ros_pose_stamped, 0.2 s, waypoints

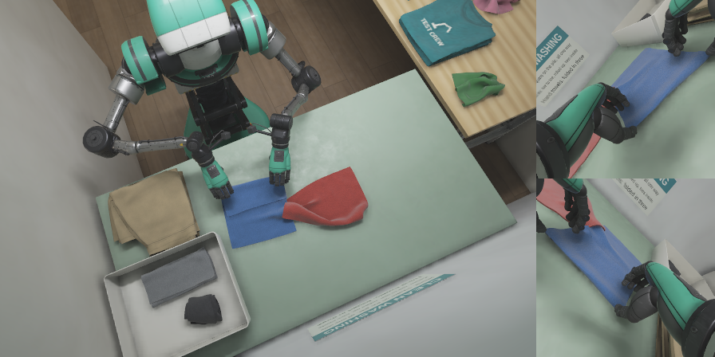R 562 -100 51, 16 3 -99, 98 12 16, 41, tips 15 19 124, 21 75 126, 4 75 125, -13 76 122, -28 77 109. L 594 85 53, 15 -8 -99, -88 44 -17, 42, tips 15 -19 125, 21 -75 125, 4 -75 125, -13 -75 121, -28 -78 109. Base. Camera 924 -56 1206, -27 9 -96, 39 92 -2
right_pose: {position: {x: 0.5616, y: -0.1003, z: 0.0507}, orientation: {x: 0.660, y: 0.747, z: 0.063, w: 0.052}}
right_gripper: {position: 0.0408}
right_thumb: {thumb_x: 0.0147, thumb_y: 0.0191, thumb_z: 0.1241}
right_index: {index_x: 0.0207, index_y: 0.0748, index_z: 0.1255}
right_middle: {middle_x: 0.0038, middle_y: 0.0751, middle_z: 0.1252}
right_ring: {ring_x: -0.0126, ring_y: 0.0756, ring_z: 0.1219}
right_little: {little_x: -0.0277, little_y: 0.0775, little_z: 0.1094}
left_pose: {position: {x: 0.5941, y: 0.0853, z: 0.0526}, orientation: {x: -0.524, y: 0.848, z: -0.073, w: 0.043}}
left_gripper: {position: 0.0415}
left_thumb: {thumb_x: 0.0148, thumb_y: -0.0186, thumb_z: 0.1247}
left_index: {index_x: 0.0214, index_y: -0.0754, index_z: 0.1254}
left_middle: {middle_x: 0.0039, middle_y: -0.0749, middle_z: 0.1255}
left_ring: {ring_x: -0.0127, ring_y: -0.0753, ring_z: 0.1215}
left_little: {little_x: -0.0280, little_y: -0.0778, little_z: 0.1093}
base: {forward: 0.0000, left: 0.0000, turn_left: 0.000}

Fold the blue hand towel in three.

right_pose: {position: {x: 0.5607, y: -0.0998, z: 0.0472}, orientation: {x: 0.660, y: 0.747, z: 0.063, w: 0.054}}
right_gripper: {position: 0.0410}
right_thumb: {thumb_x: 0.0148, thumb_y: 0.0189, thumb_z: 0.1241}
right_ring: {ring_x: -0.0125, ring_y: 0.0757, ring_z: 0.1218}
right_little: {little_x: -0.0278, little_y: 0.0776, little_z: 0.1094}
left_pose: {position: {x: 0.5946, y: 0.0845, z: 0.0488}, orientation: {x: -0.523, y: 0.848, z: -0.075, w: 0.044}}
left_gripper: {position: 0.0416}
left_thumb: {thumb_x: 0.0149, thumb_y: -0.0184, thumb_z: 0.1247}
left_index: {index_x: 0.0214, index_y: -0.0744, index_z: 0.1254}
left_ring: {ring_x: -0.0127, ring_y: -0.0753, ring_z: 0.1214}
left_little: {little_x: -0.0280, little_y: -0.0769, little_z: 0.1093}
